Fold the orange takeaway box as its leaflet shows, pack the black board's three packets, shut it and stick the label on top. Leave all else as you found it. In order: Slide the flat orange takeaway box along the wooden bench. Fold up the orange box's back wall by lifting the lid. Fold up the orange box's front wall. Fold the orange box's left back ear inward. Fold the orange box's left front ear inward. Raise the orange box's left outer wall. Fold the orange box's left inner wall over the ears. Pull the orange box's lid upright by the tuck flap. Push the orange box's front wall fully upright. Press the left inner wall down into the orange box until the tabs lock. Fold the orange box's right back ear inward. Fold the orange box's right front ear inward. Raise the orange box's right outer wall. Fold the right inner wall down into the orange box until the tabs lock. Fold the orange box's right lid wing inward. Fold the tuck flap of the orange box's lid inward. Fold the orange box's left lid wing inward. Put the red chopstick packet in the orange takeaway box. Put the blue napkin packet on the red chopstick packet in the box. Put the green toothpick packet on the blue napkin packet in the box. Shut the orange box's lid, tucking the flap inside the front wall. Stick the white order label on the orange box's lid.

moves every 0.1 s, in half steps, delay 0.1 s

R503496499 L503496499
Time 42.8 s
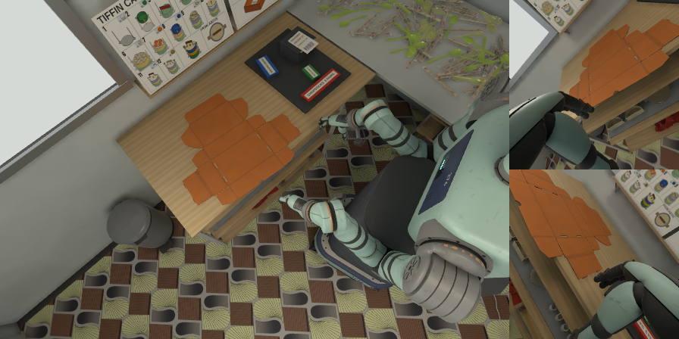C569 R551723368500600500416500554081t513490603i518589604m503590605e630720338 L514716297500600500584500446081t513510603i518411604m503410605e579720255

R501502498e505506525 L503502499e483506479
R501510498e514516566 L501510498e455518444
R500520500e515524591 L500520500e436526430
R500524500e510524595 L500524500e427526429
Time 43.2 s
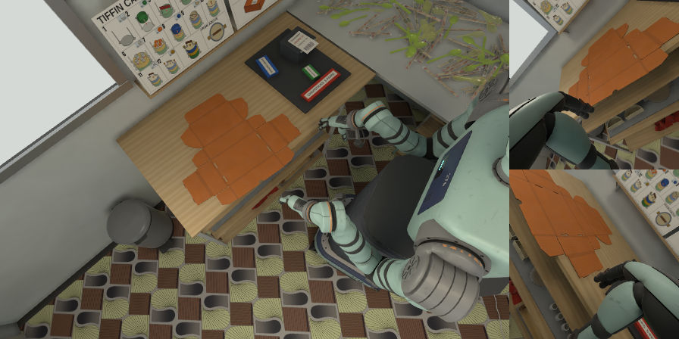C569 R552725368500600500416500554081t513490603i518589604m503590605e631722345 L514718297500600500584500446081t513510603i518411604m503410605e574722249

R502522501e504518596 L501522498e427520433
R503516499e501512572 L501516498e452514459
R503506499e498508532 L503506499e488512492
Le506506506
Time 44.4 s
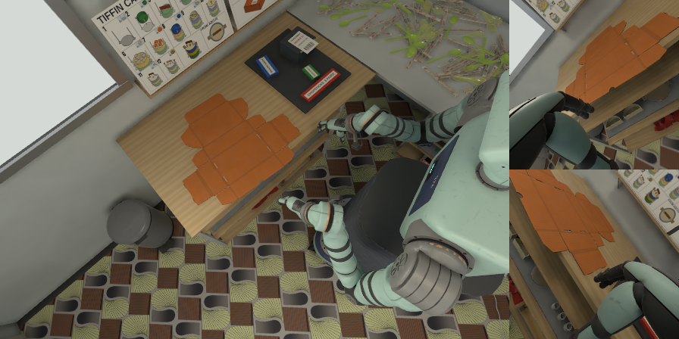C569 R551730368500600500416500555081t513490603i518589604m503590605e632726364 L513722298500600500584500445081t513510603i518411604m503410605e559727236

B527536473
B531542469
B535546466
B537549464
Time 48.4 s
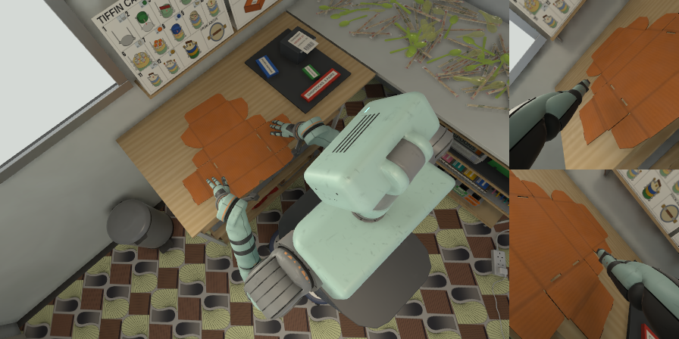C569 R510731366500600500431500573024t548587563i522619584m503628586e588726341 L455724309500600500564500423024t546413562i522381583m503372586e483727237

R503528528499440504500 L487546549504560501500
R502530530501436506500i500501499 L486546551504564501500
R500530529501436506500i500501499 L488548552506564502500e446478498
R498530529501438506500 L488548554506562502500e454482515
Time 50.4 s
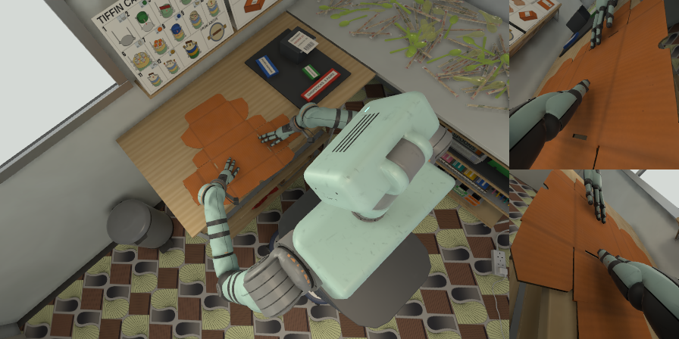C569 R506757377493600500400493497028t547587563i522622580m503633581e603713365 L452757333501600507486507401027t546413562i522379581m503368582e463721238

R543502471i500499501e536500481 L552504457i501503502m502506507
R547502468m501494508 L556504455i502501499
R545502467m501493508 L554506457i502500498m502506507e538508463
R540502471m502493508 L548506460i503500497m502507508
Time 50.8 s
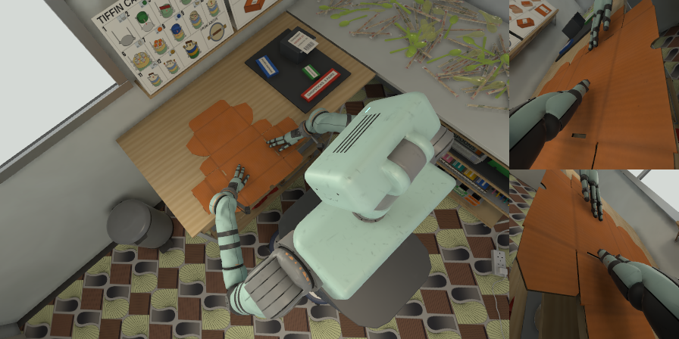C569 R515757371493600500400493497027t547587563i522621579m503632582e611713360 L462757325501600508487508401026t546413562i522380582m503369583e470722229

R535502475i500499502m502493508 L542504465i502503500m503508508
R523504484m502492509 L527504477i502501498m503508509
Ri500498503m502491510 Lm503509509
Ri500497504 Li500499497m503508509
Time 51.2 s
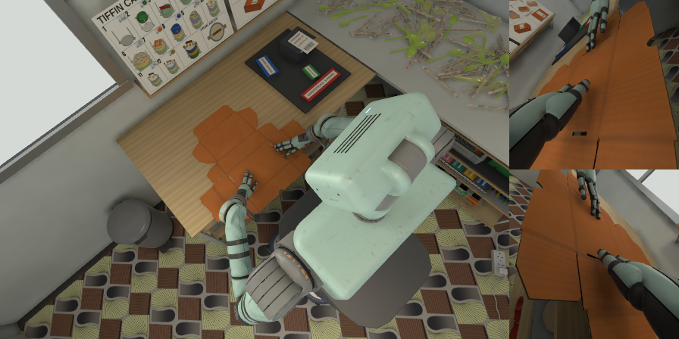C569 R520757367492600500400492497027t547587563i522622580m503632582e618712356 L469757319501600507487507401026t546413562i524380579m502369582e476723222

Ri500496504m502490511 Li499500501m504509510
Ri500496504m502489511 Li499500503
R508504498m502489512 L508502495i499501503
R513504499i500497504m503488512 L513502494i499502503m504510511
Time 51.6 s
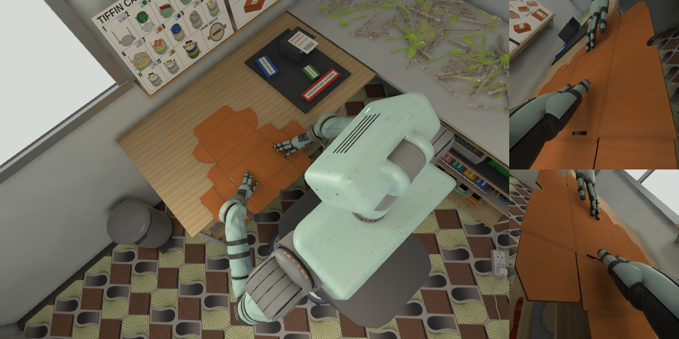C569 R520757367492600500400492497026t547587563i522620581m503631583e618712356 L469757319501600507487507401027t546413562i523379580m503368582e476723222

R516504498499498494500i500497504 L514504493494500501500i499501501m504511512
R516504498499496494500m502488512 L514504493i499501502m504511512
R513506499m502488512 L510504495m504512513
R507506500502500494500i499498502m501488512 L507504497496500499500
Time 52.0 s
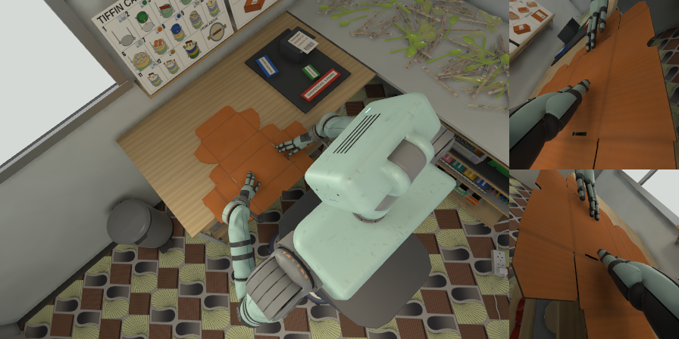C569 R522757366492600499400492496025t547587563i523620582m504630584e620711356 L472757318500600507487507401026t546413562i523379580m503369583e478723221

Rm501487512 Li500501501m504512512
Ri499498502 Li500500501m504511511
Rm501487512
R503496499 L503494499m504512512
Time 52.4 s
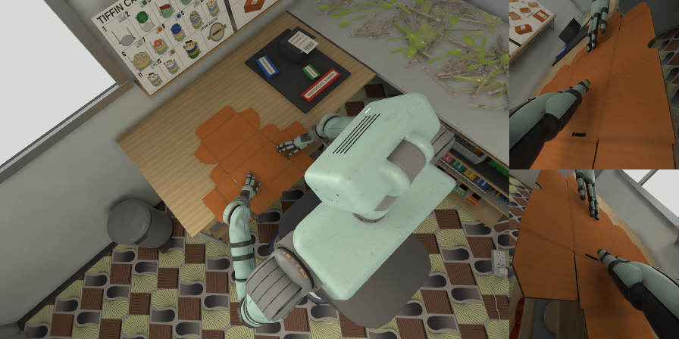C569 R522757366492600500400492496025t547587563i523620582m504630584e621711356 L472757318501600508488508401026t546413562i522379581m503370584e479723221

R498482499i498499502m501486513 L504480505i500502502m505513512
R497472501i499500500 L502472504494502501500i500501500m503513511
R500466500i500501498m499490508 L503470499494502501500i500500499m501510508
R501446498i501502497 L523466484484510502500m500507505
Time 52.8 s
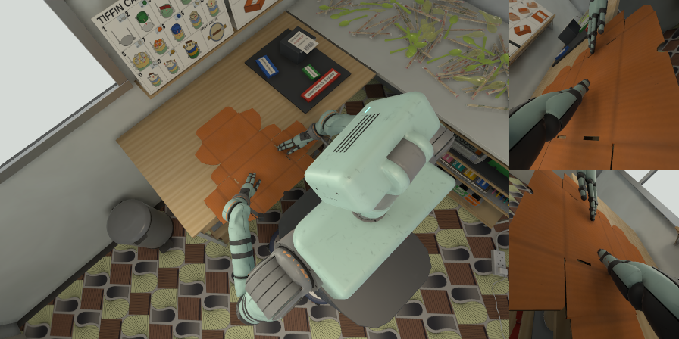C569 R522752367494600500400494495019t547587563i522619584m505618595e620710358 L473752319500600506487506401019t546413562i522381583m507381595e478723223

R502424497i501502497m499507494e498480529 L543466466469522504500i500499499m497494495e475500527
R501442498m499511491e497486522 L536478471473518504500m497491492
R501476498m499511491e496494509 Lm497491492
Rm499506494 L502496497m498494494
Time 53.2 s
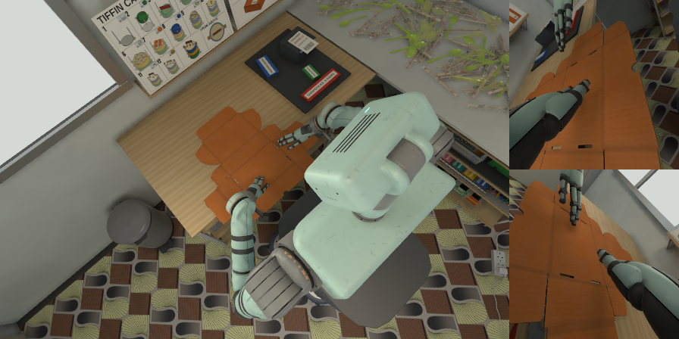C569 R522741367494600500400494496022t547587563i522618585m504624590e620707363 L479747314497600490477490403022t546413562i522380581m505377591e474723227

Rm500503496
Lm500497498
Rm500501499 Lm500498499
Lm500498499
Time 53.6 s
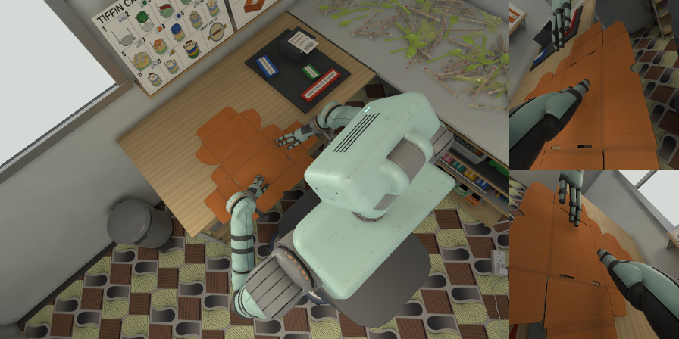C569 R522741366494600500400494495024t547587563i522618585m504628586e620707363 L479747313498599490477490403024t546413562i522380581m504373587e474723227

L501496498
R499496497
Lm500499499
Lm500499498
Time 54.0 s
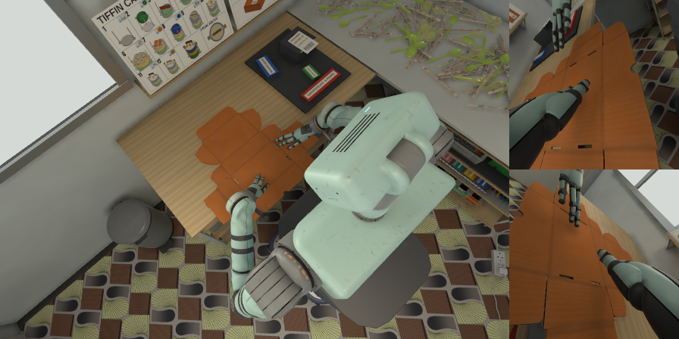C569 R522740366494600500400494496024t547587563i522618585m504629586e620707363 L479747313498599490477490403025t546413562i522380581m504371586e474723227

hold
Rt501500500i500502497
Rt517487505i499501499m500498501 Lm500499498
Rt525460519i497499501m500493504 Lm500499498
Rt512431531i496493504m500489504 Lm500499499
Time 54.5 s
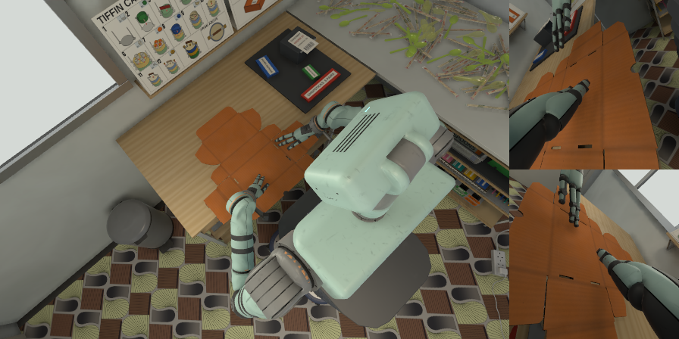C569 R522740366494600500400494496024t548587563i522618585m504629586e620707363 L479747313498599490477490403024t546413562i522380581m504372587e474723227

Rt478412529i497494504m500486503 Lm500498497
Rt445419513i498495503m500492501
Rt452445497i499498501m500494500
Rt469471490
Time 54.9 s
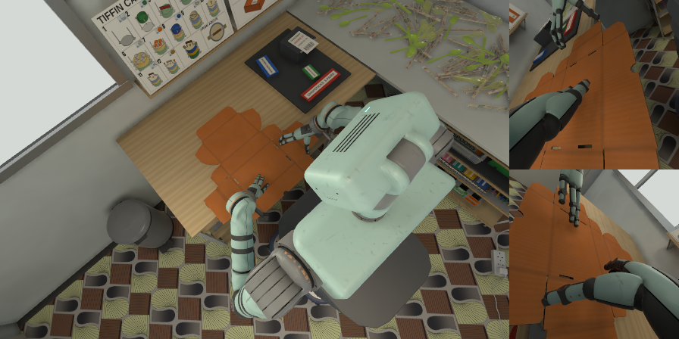C569 R522740366494600500400494495081t545498600i518612589m504613591e620707363 L479747313498599490477490403024t546413562i522380581m504372588e474723227

Rt487487491 Lm500498497
Rt498496497i500498501m500499501
R487492516496490514500t498512509i500493506m500493506 L517498497
R467482543488478537500t499511508i500488509m500488509e501486517 L542498494
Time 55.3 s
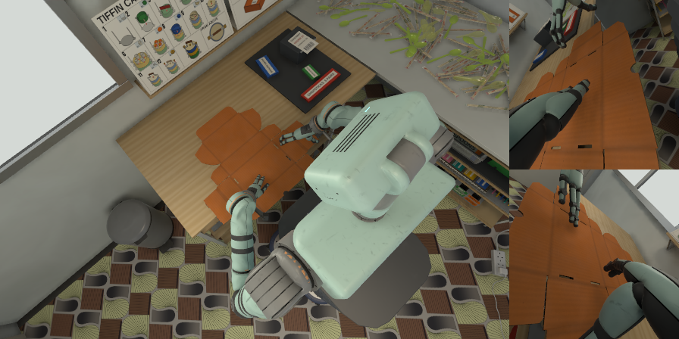C569 R522740366494600500400494496081t514470591i518610590m504611591e620707363 L479747313498599490477490403024t546413562i522380581m504373588e474723227

R454476563482472553500t498510506i500488509m500487509e488492518 L551506495
R450474570482472557500t499508503i500487508m500487508e465508513 L544522498
R448474569483472556500t499508504i500488507m500488506e437528504 L527522499
R447476566483472556500t500503501i500488505m500488504e411538501 L509510497
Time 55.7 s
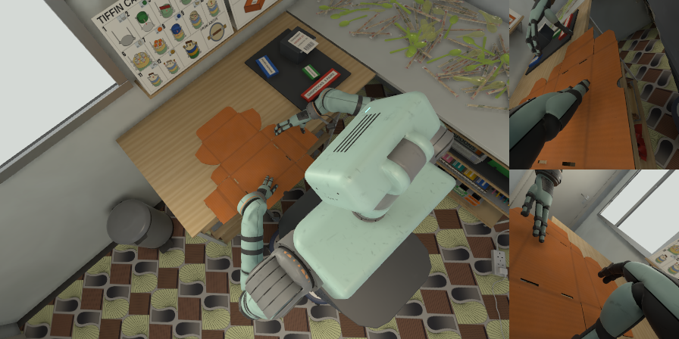C569 R514737376467593487408465481081t513480599i518599599m504599600e616706367 L487748313498599490477490403024t546413562i522380581m504373588e480725226

R448478562474480547500t500502501i500489503m500489502
R453482558459494530500t500505502i500497501m500497501 Lm500498497
R464488548446506510500i500497500m500496500e423504512
R477494535441514492500t500508503i500498500e447506501 L501498498m500498497
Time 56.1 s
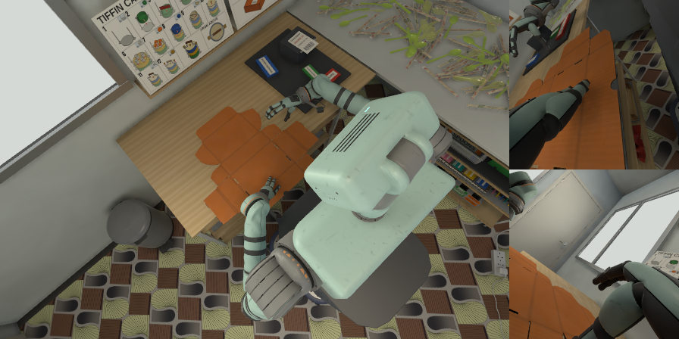C569 R500731393438567460434427482081t513487602i518584605m504584605e596711370 L490751313498599490477490403024t546413562i522380581m504373588e481725225

R484498525441518481500t500503501i500496501m500498500e468508494 Lm500498496
R487500520442518476500t500514503i500489501m500494500e485502497 Lm500498496
R490502520443518474500t500501500i501500500m499500500e497496505 Lm500497495
R491502518444518473500t500504501i500501500m500499500 Lm500497495
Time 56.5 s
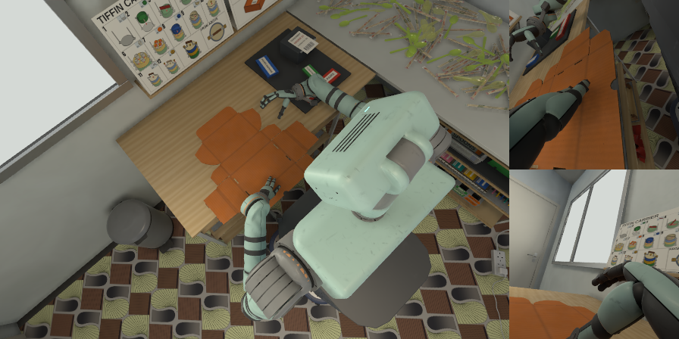C569 R496730398437552442428433518076t513493604i518582606m504582605e588712370 L490751313498599490477490403024t546413562i522380581m504373588e481725225

R492502516445518471500t500498499i500506499m500502500 Lm500499498
R493502514445518471500 Lm500499498
R494502513445520471500 Lm500500499
R494502513446518469500 Lm500498497
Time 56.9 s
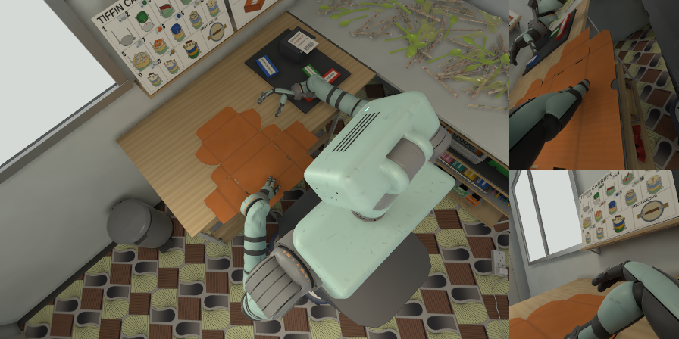C569 R493731403438533429422470555072t513497605i518582605m504581605e589710372 L490751313498599490477490403024t546413562i522380581m504373588e481725225

R495502511446518469500
R495502511446518469500 Lm500497496
R495502511446518469500
R495502511446518469500e509462534 Lm500497495
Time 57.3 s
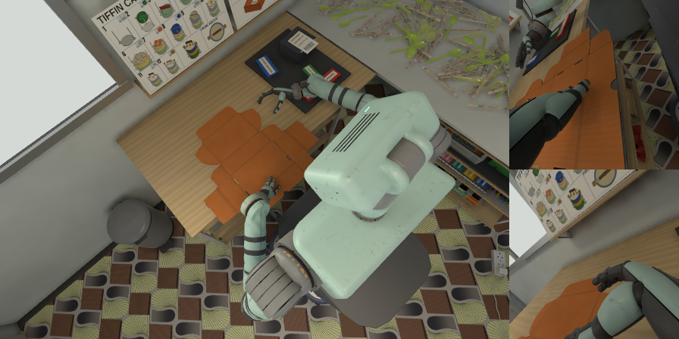C569 R492732406433517427429515569073t513497605i518582605m504582605e593706376 L490751313498599490477490403024t546413562i522380581m504373588e481725225

R496500509445518471500e505458537 Lm500498495
R496500509445518471500 L501500498m500498495
R496502509444518468500 L501502498m500499498
R495500511444516468500 L499504497m500500501
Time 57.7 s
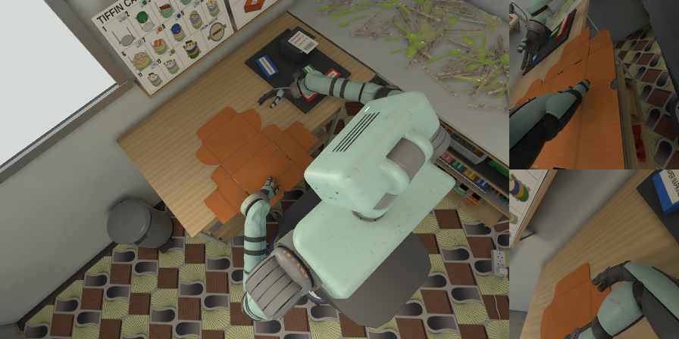C569 R491732409426502433446558561073t513496605i518582605m504582605e595697384 L490751313498599490477490403025t546413562i522380581m504371585e481725225

R495500511446516469500e481472521 L499506497m500502503
R496500509446518469500e480478516 L501506498m500501501
R497498505460514477500e483484511 L501508498m500501502
R497496501483506489500 L499508497m500501502
